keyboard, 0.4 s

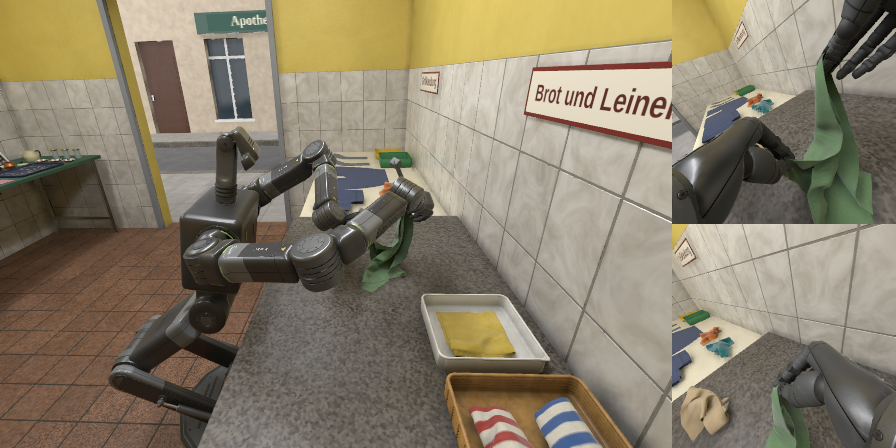R 220 392 977, -22 67 71, 94 -5 33, 0, tips 12 44 124, 21 47 124, 6 53 127, -13 47 121, -28 49 109. L 103 503 990, 44 89 14, -37 32 -87, 0, tips 16 -43 124, 22 -50 126, 7 -49 126, -12 -47 122, -28 -49 109. Base. Camera 604, -1 41 91, 100 3 0

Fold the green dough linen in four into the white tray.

R> a3 r18 s13 k3 e2 l3 L> r23 w18 e7 j1
